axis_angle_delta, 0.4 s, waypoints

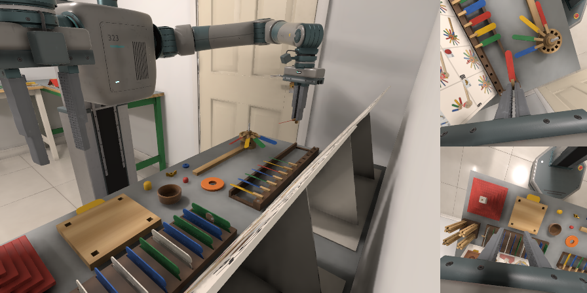R 443 -420 213, 0 0 -100, 0 100 0, 50. L 653 253 138, 0 0 -100, -91 42 0, 7. Base. Camera 809 -586 356, -45 81 -39, 87 49 2

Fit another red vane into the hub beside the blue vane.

right position: 0.0 0.0 0.0
left position: -5.4 -1.2 0.0; rotation: 0.00 0.00 1.00 53.6; gripper: 0.0
base: 0.0 0.0 0.0
